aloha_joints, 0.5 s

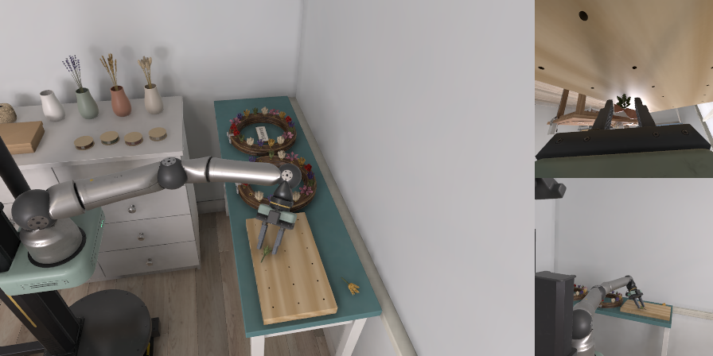R joints -19 88 -95 40 -132 -101 -86, 676 -142 51, -38 -60 -71, 85 -53 0, 38. Torso joints 438. Base. Camera 541 -793 928, 14 73 -67, 98 -17 2
[-0.328, 1.543, -1.662, 0.700, -2.306, -1.762, -1.497, 0.34, 0.438, 0.000, 0.000, 0.000]

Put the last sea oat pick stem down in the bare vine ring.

[-0.330, 1.548, -1.659, 0.703, -2.304, -1.756, -1.494, 0.32, 0.438, 0.000, 0.000, 0.000]
